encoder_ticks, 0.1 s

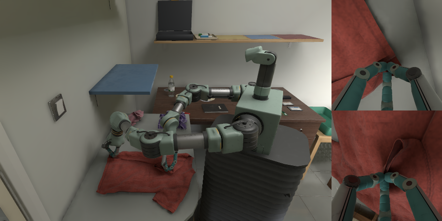R joints 92 -18 -104 77 -95 65 -16, 361 277 808, -14 35 -93, -3 -94 -34, 0, tips 0 -13 144, 4 0 147, -5 -2 146. L joints 83 34 -85 61 -137 94 31, 682 335 813, 25 12 -96, 82 51 27, 1, tips 0 7 147, 6 -3 148, -10 -5 149. Torso joints 265. Base. Camera 2 904 1543, 44 -76 -48, -87 -50 -2
3094,1847,862,2927,972,2784,1861,0,0,-13,144,4,0,147,-5,-2,146,2996,2440,1079,2737,495,3115,2401,1,0,7,147,6,-3,148,-10,-5,149,265,0,0,2048

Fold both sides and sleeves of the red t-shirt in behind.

3094,1847,862,2927,972,2785,1861,27,0,3,134,-26,-15,119,26,-15,120,2992,2454,1080,2748,495,3112,2400,36,0,-19,129,-26,15,119,26,15,119,265,0,0,2048
